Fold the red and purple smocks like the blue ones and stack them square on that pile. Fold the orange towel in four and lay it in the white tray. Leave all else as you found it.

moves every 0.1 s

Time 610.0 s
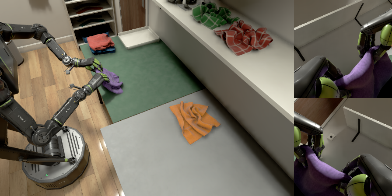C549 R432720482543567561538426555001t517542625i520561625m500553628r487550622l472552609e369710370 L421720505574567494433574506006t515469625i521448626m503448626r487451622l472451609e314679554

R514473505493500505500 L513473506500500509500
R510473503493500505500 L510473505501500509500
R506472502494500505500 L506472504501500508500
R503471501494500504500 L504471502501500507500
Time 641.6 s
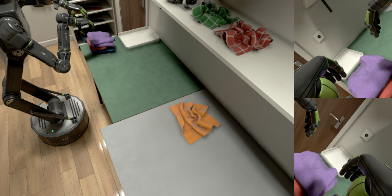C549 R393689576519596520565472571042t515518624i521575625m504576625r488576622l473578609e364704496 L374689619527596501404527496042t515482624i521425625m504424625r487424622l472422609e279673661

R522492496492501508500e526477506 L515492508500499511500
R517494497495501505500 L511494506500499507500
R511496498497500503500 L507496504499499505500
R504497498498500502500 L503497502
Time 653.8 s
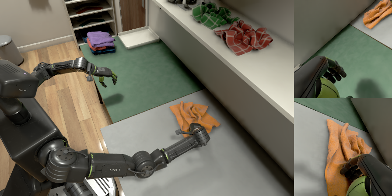C549 R563745391500600502518498598048t515515624i521578625m504578625r488578622l473581609e495701331 L442714465513599505408514463042t515482624i521425625m504424625r487424622l472422609e344697472

Ri499501501
Rt500506500i500496500m500496500r500495500l500496500
Rt500505500i500495500
Rt500505500i500495500m500496500r500495500l500496500
Rt500504500i500495500m500496500r500495500l500496500
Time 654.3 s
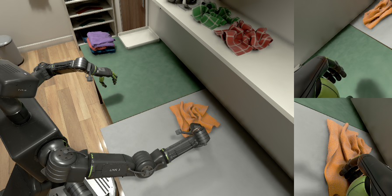C549 R563745391500600502518498598041t515518624i521573625m504574625r488573622l473577609e495701331 L442714465513599505408514463042t515482624i521425625m504424625r487424622l472422609e344697472

Rt500504500i500495500m500496500r500495500l500496500
Rt500504500i500495500m500496500r500495500l500496500
Rt500504500i500495500m500496500r500495500l500496500
Rt500505500i500495500m500496500r500495500l500496500
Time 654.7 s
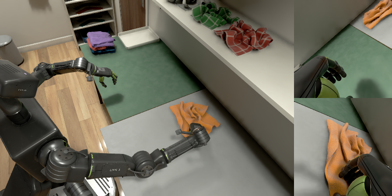C549 R563745391500600502518498598032t515521624i521568626m504569625r488566622l473571609e496701331 L442714465513599505408514463042t515482624i521425625m504424625r487424622l472422609e344697472

Rt500505500i500494500m500496501r500495500l500495500
Rt500499500i500494500m500496501r500495500l500495500
Ri500494500m500496500r500495500l500495500
Ri500494500m500495500r500495500l500495500
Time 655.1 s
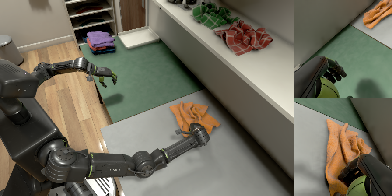C549 R563745391500600502518498598025t515522624i521561626m504564625r488560622l472565609e495701332 L442714465513599505408514463042t515482624i521425625m504424625r487424622l472422609e344697472

Ri500494500m500495500r500495500l500494500
Ri500493499m500495500r500495500l500494500
Ri500493499m500495500r500495500l500494500
Ri500494500m500495500r500495500l500494500
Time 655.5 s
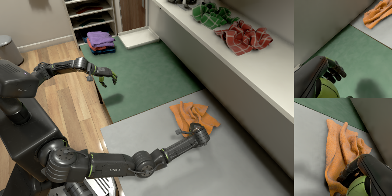C549 R563745391500600502518498598018t515522624i521554625m504557625r488554622l472558610e495701332 L442714465513599505408514463042t515482624i521425625m504424625r487424622l472422609e344697472

Ri500495500m500495500r500495500l500494500
Ri500494499m500495500r500494500l500494500
Rm500495500l500494500
Ri500497499m500495500
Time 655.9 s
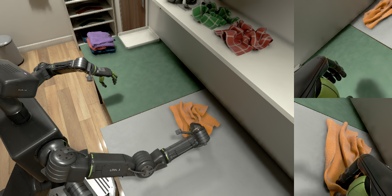C549 R563745391500600502518498598012t515522624i521548625m504551625r488548622l472550610e495701332 L442714465513599505408514463042t515482624i521425625m504424625r487424622l472422609e344697472

Rm500495500
Rt501509499i499498499m500500499
Rt502519496i499493497m500498498
Rt503528492i498488494m500496497
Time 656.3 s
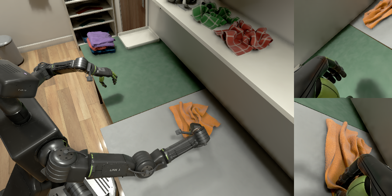C549 R563745391500600502518498598004t515529624i521546624m504548624r488547622l472549610e495701331 L442714465513599505408514463042t515482624i521425625m504424625r487424622l472422609e344697472

Rt503526492i498487494m501494498
hold
Rt502526491m501493497
Rt502527491m500492497
hold
Rm500492497
Rt502528490
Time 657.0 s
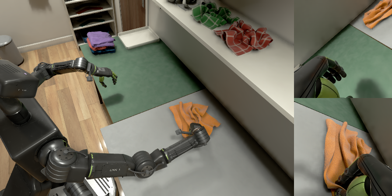C549 R563745391500600502518498598002t515530624i522546624m504547625r488547622l472549610e495701331 L442714465513599505408514463042t515482624i521425625m504424625r487424622l472422609e344697472

L501499499t500503500i500497500m500497500r500497500l500497500
R498498499 L506498497500502500500
R498494498 L512497494500503500500t500502500
R497489497501500500500 L519496491500505500500
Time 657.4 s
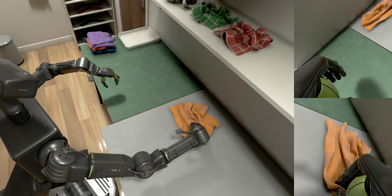C549 R563744391500600502518498598002t515530624i522546624m504547626r488547622l472549610e495701331 L447713463513599504407514466047t515485624i521422625m504422625r487421622l472419609e347697472

R496483497502500499500 L523495489500507500500
R494482497 L525495487501508500500
R492483497502500500500 L525496488501507500500
R490485496503500500500 L525497488500507500500
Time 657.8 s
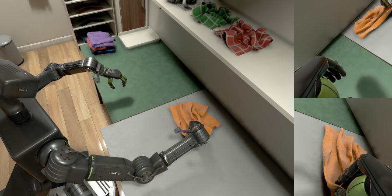C549 R560737390501600505518495598002t515530624i522546624m504548626r488547622l472549610e495703327 L458712458513599503404513477048t515485624i521422625m504421625r487421622l472419609e359697471

R488485495503500500500 L525497488500508499500
R483485492503500500500 L525496488500509499500
R478485491503499499500 L525496488500509499500
R475486490503499499500 L525497488500508500500
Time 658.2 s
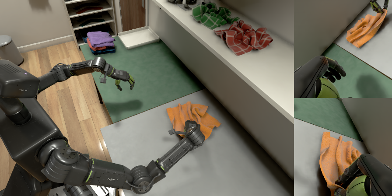C549 R553731386503599510517490598002t515530624i522546624m504548626r488547622l472549610e493709318 L470711453513599501401513490048t515485624i521422625m504421625r487421622l472419609e370697469

R473488489504500500500 L525498488500508500500
R473491489 L524498488500508499500
R473495490502500500500 L523498489500507499500
R473497490502500500500 L522499490500506499500
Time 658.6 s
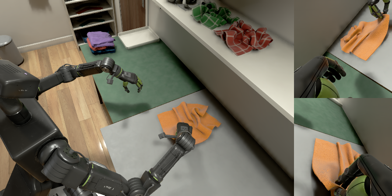C549 R541728382503599514517486597002t515530624i523546624m503548626r488547622l472549610e488715308 L481711447513599500401513502048t515485624i521422625m504421625r487421622l472419609e381695465

R474498490 L522499490500506499500
R474499490502499501500 L521499490500506499500
R473499489e486512484 L521499490500505500500
R472499489501500500500 L520499491500505500500
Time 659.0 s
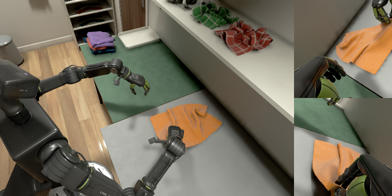C549 R530728377503599517517483597002t515530624i523546624m503548626r488547622l472549610e482720300 L491711443513599498401513511048t515485624i521422625m504421625r487421622l472419609e390693460

R472499490 L519498491500505499500
R474499490 L517498492500504499500
R477499491 L514498493500503499500
R482498494 L510499495
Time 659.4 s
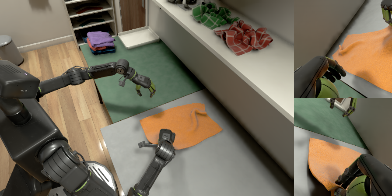C549 R519728373503599517517483597002t515530624i523546624m503548626r488547622l472549610e476723292 L499710439513599497402514516048t515485624i521422625m504421625r487421622l472419609e398691456

R488498496 L506499497501501500500
R494499498501500500500 L502499499
hold
hold
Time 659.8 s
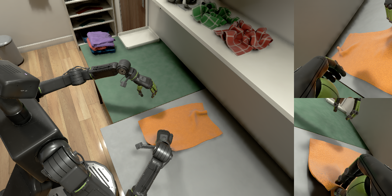C549 R518728372503598518517482597002t515530624i523546624m503548626r488547622l472549610e474724291 L500711439513599498402513517048t515485624i521422625m504421625r487421622l472419609e400690454

hold
R498498500
hold
L497499501
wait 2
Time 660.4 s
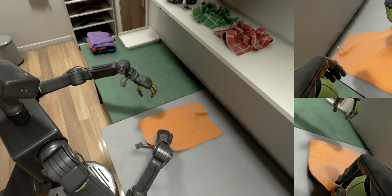C549 R517728372503598518517482597002t515530624i523546624m503548626r488547622l472549610e474724291 L500711439513599498402513517048t515485624i521422625m504421625r487421622l472419609e399690455

L499498500
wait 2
R499499501 L498499501
R498499502500499500500 L497499502 B500500498
R498498504 L496499503 B500500497
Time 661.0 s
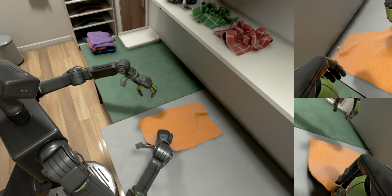C549 R517728372503598518517482597002t515530624i523546624m503548626r488547622l472549610e474724291 L500711439513599498402513517048t515485624i521422625m504421625r487421622l472419609e399690455

R497498504 L495499503500499499500 B500499496
R497499505500499500500 L495499504e497498504 B500499495
R497499506 L495498505500499500500 B500499494
R497499507500498500500 L493498507500498500500 B500499493
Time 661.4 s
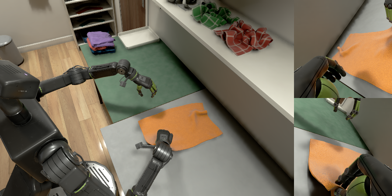C549 R517728372503598517517482597002t515530624i523546624m503548626r488547622l472549610e474724291 L500710439514599498403514517048t515485624i521422625m504421625r487421622l472419609e399690456

R496499509 L492499508 B500499492
R496498510500498500500 L492499508500498500500 B500498491
R496498510 L491499509 B501498490
R496499511500498500500 L490499510500498500500 B501498489
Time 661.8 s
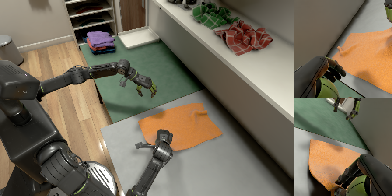C549 R517728372503598517517482597002t515530624i523546624m503548626r488547622l472549610e475724291 L500710439514599498402514517048t515485624i521422625m504421625r487421622l472419609e400691457

R496499513500497500500 L490499512499497500500 B500498488
R495498514500497499500 L489499512499497500500 B500498488
R494498514500498499500 L488498512500498500500 B500498487
R494498515500497500500 L487499514500497500500 B500498486
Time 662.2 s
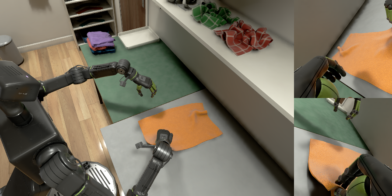C549 R517728372503598517517483597002t515530624i523546624m503548626r488547622l472549610e475724291 L500710439514599497402514517048t515485624i521422625m504421625r487421622l472419609e400692459

R494499516500497500500 L487499514500497500500 B500498484
R494499517501497500500 L487499515500497500500 B501497484
R494499518501497500500 L486499516500497500500 B501497483
R494499519500496500500 L485499516500496500500 B500497482
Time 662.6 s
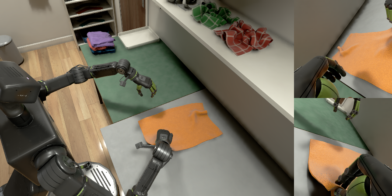C549 R517728372503598518517482597002t515530624i523546624m503548626r488547622l472549610e475724291 L500711440514599497402514517048t515485624i521422625m504421625r487421622l472419609e401693461

R493498520500496500500 L484499517500496500500 B500497481
R493498519500496499500 L484499518500496500500 B500497481
R493499521500496499500 L484499518500496500500 B501497481
R493499522500496500500 L483499518500496500500 B501497480
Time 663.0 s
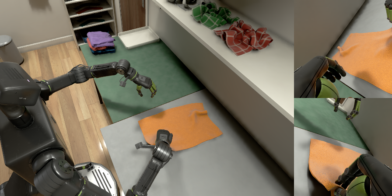C549 R517728372503598517516483597002t515530624i523546624m503548626r488547622l472549610e475724291 L500710439514599498402514517048t515485624i521422625m504421625r487421622l472419609e401694463

R493499522500496500500 L483499520500496500500 B500496479
R493499522501496500500 L482499520500496501500 B500496478
R492498523501496500500 L481498519500496501500 B501497478
R492499524500496500500 L482499520500496500500e481498511 B501497477
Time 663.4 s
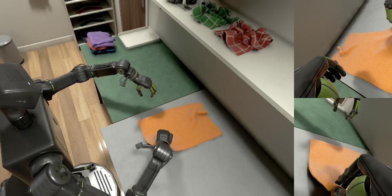C549 R517728372503598518517482597002t515530624i523546624m503548626r488547622l472549610e474724291 L500710439513599498402514517048t515485624i521422625m504421625r487421622l472419609e402695465

R492499525500495500500 L482500522500495500500 B500496477
R492499524500495500500 L481499522500495500500 B500496477
R492498523500495500500e503500522 L481498521500495500500 B500496477
R492499524501495500500 L481499521500496500500 B501496476
